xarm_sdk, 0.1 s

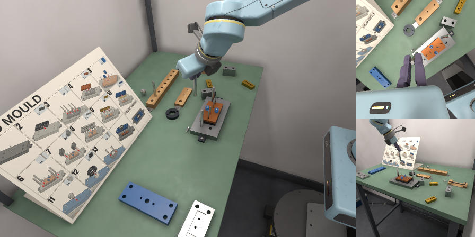R 626 85 215, 42 -23 -88, -49 -87 -1, 9. Camera 440 576 570, 33 -62 -71, -91 -41 -6
arm.set_servo_cartesian([626.3, 84.8, 215.4, -179.5, -28.5, -29.8])
arm.set_gripper_position(103)

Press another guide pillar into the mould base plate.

arm.set_servo_cartesian([579.4, 96.5, 189.4, -179.8, -28.0, -33.2])
arm.set_gripper_position(0)
